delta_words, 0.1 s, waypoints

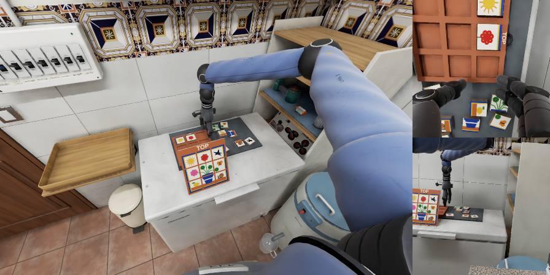R 3 690 737, 0 100 1, -30 -1 95, 60, tips 0 -42 177, 15 41 178, -15 40 178. Base. Camera 767, 0 72 70, 100 0 0

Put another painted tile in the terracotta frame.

R right 34 down 2 away 5 ccw 2 close 1t500500500i500500500m500500500 B500500500
